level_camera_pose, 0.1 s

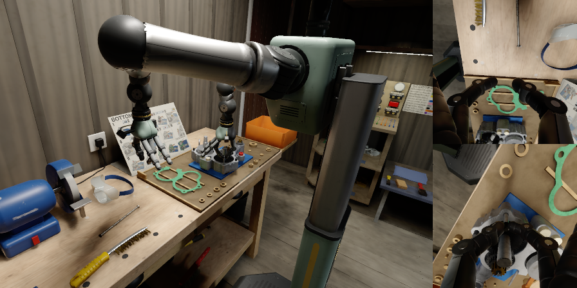R 60 500 1011, 1 100 1, -100 1 -7, 2, tips 0 -9 145, 23 102 129, 0 11 145, -23 102 129. L -233 401 764, 0 100 0, -79 0 61, 21, tips 0 20 145, 23 -101 131, 0 -18 146, -23 -102 129. Base. Camera 632, 2 40 92, 100 -4 0
R515625503501600501400501493002t500500500i500500500m500500500r500500500 L442600441500600500421500561021t500500500i500500500m500500500r500500500 B500500500

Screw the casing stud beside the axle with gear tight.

R515625502500600500402500520000t500511495i500499501m500492497r500499501 L441600441500600500421500561021i500498498
